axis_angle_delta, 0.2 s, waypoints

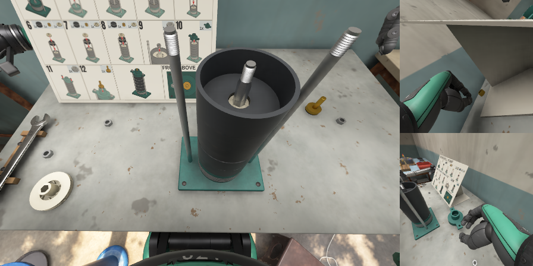R 403 -292 196, -30 45 -84, 82 57 0, 16, tips 16 31 124, 24 62 126, 6 63 125, -10 40 66, -21 39 60. L 682 360 43, 51 -49 -70, -29 68 -68, 0, tips 15 -40 124, 17 -51 126, 7 -44 68, -10 -41 61, -22 -40 55. Base. Head 0 45. Camera 187 0 326, 50 0 -86, 0 -100 0

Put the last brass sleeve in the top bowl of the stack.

right position: 0.0 0.0 0.0; gripper: 1.6; thumb: 0.0 0.0 0.0; index: 0.0 0.0 0.0; middle: 0.0 0.1 0.0; ring: 0.0 0.0 0.0; little: 0.0 0.0 0.0
left position: 0.7 -1.8 -0.3; rotation: -0.10 0.30 -0.95 2.6; gripper: 0.1; thumb: 0.0 -0.4 -0.1; index: 0.0 0.4 -0.2; middle: 0.0 0.0 0.0; ring: 0.0 0.0 0.0; little: 0.0 0.0 0.0
base: 0.0 0.0 0.0
head: -0.1 -0.1
